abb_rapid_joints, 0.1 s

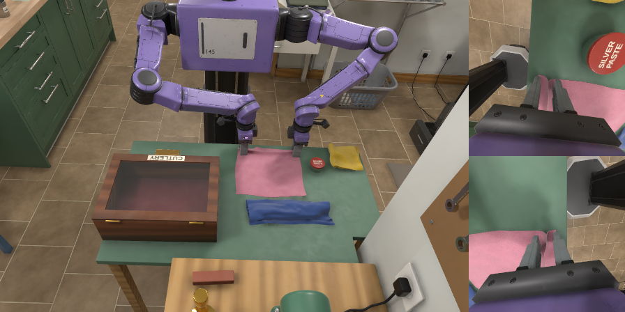R joints 75 6 73 102 -83 -89 34, 314 74 14, 0 1 -100, -100 -6 0, 27. L joints 91 78 52 133 -97 -75 -9, 315 278 14, 0 0 -100, 100 -3 0, 27. Torso joints 845. Base. Camera 1200 9 931, -68 2 -73, -1 100 4
T_ROB_R: MoveAbsJ [74.9,5.9,72.6,102.2,-83.2,-89.4,33.7], vmax, fine, tool0;
T_ROB_R: g_MoveTo 27.1;
T_ROB_L: MoveAbsJ [91.0,78.1,51.6,133.1,-96.5,-74.5,-9.3], vmax, fine, tool0;
T_ROB_L: g_MoveTo 26.8;
Set_torso [844.8];
Set_base [0.0,0.0,0.0];

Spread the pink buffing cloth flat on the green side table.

T_ROB_R: MoveAbsJ [74.6,5.9,72.5,101.5,-83.4,-89.1,33.1], vmax, fine, tool0;
T_ROB_R: g_MoveTo 23.1;
T_ROB_L: MoveAbsJ [91.0,77.1,51.7,132.1,-95.7,-74.5,-9.5], vmax, fine, tool0;
T_ROB_L: g_MoveTo 23.8;
